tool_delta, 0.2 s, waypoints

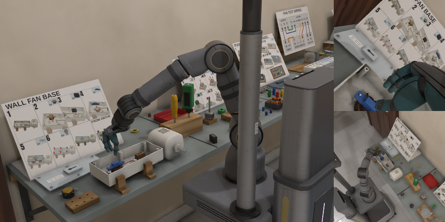R -220 585 1152, -1 100 0, -67 -1 74, 24, tips 13 21 105, 17 58 105, 4 58 105. Base. Camera 703, -2 36 93, 100 5 0

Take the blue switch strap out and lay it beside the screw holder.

R497496500501499500501t500499500i500501500m500500500 B500500500
